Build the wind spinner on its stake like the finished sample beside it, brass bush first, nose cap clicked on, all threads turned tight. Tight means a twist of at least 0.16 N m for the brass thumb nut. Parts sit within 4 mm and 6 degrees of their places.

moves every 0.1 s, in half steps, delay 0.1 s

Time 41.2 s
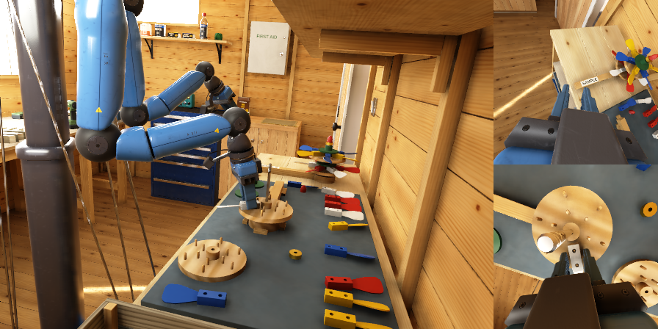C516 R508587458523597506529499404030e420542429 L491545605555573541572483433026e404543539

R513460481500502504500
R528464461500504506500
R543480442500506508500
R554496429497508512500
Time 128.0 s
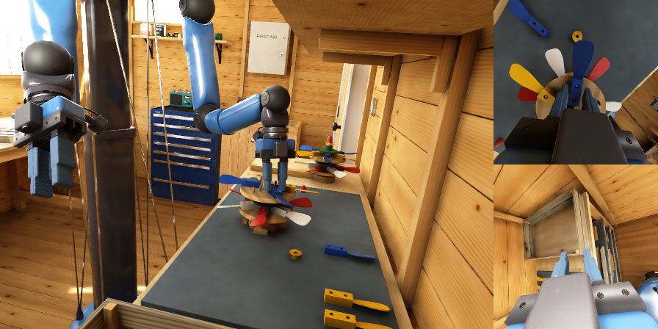C516 R434545359531573439414549515030e385543457 L523572450507597478404500471030e471540522

L514450511496494495500
L531442522494488491500
L547448538490480486500
L556460553488474482500
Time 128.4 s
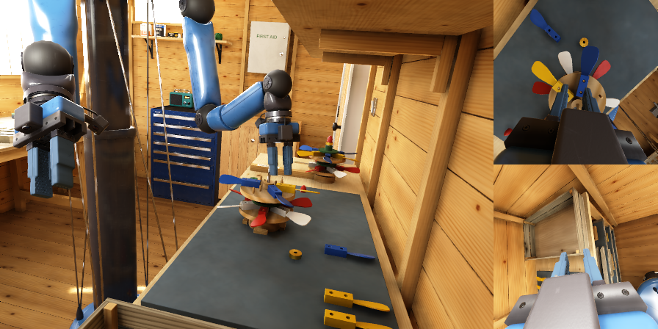C516 R433545359531573439414549515030e385543457 L528561454513596474406504465030e472540522

L558470561488474482500
L558474568489474481500
L557476570487472480500
L557476570487472480500
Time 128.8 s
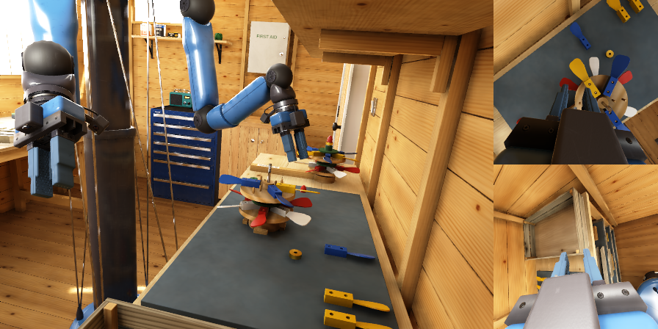C516 R434545359531573439414549515030e385543457 L541554468532590470417512446030e470541529

L556476572489472481500
L555476574489474481500
L552476571489474481500
L548478566488476482500
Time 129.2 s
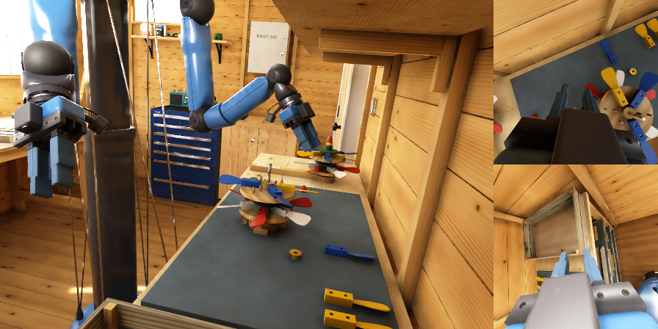C516 R434545359531573439414549515030e385543457 L554549484551581470432517429030e465542535

L540484557491480485500
L531486541493484488500
L515492521
hold
